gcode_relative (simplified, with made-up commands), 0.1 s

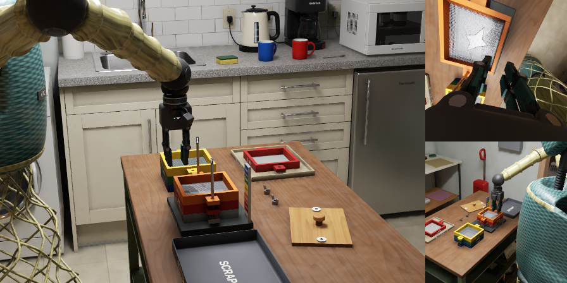R 608 -118 172, -1 0 -100, -94 -33 1, 30. Base. Camera 899 -1758 771, -11 94 -32, 99 11 -2

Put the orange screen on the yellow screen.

G91 G1 X2.4 Y-7.7 Z-17.5
